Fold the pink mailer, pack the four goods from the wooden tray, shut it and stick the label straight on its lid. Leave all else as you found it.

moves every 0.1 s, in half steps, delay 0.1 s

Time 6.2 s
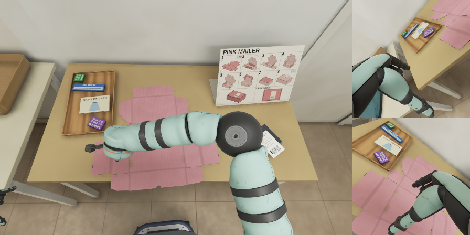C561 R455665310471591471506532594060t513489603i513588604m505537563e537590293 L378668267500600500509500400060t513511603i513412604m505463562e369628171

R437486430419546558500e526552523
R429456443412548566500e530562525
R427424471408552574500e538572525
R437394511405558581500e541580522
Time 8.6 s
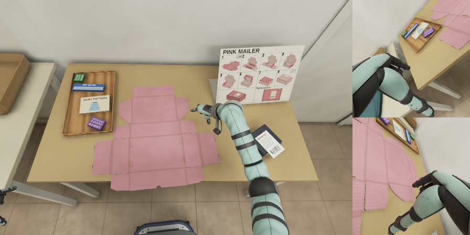C561 R536696362493599512422487562060t513489603i513587604m505537563e580671276 L379668267500600500509500400060t513511603i513412604m505463562e369628171

hold
hold
R502496499500500500500
hold
R500500497t500502501i500498501 L504498502502502499500t500498501i500502501
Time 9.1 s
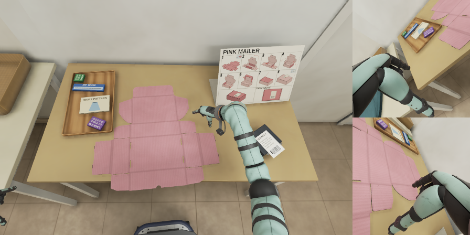C561 R537696361490599509423486563060t513489603i513587604m505537563e580671276 L379668267500600500509500400060t513511603i513412604m505463562e369628171

R492534503t500507501i500493499 L520514528507518493500t500493501i500507499
R482572513t500510498i500488493 L538532559514534485500t500490498i500512493
R477588519501500502500t500512494i500488489 L545540576516542481500t500488494i500513489
R478586518i500489488 L547542579518544480500i500511488
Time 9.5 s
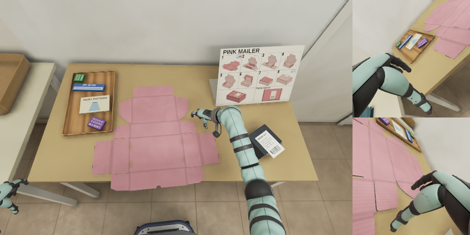C561 R534709363489599508423486563044t512499602i513574599m505537563e574673277 L386674278510599506488508401044t512501602i513426599m505463562e366631181

R487554509i500492492 L547540579519546479500i500508492e485554575
R497516500t496498492i500497497 L546540578519544479500t496502492i500503497e496582584
Ri500498499 L548538577519544479500i500502499
Rt499499488 L552538579520544480500t499501488
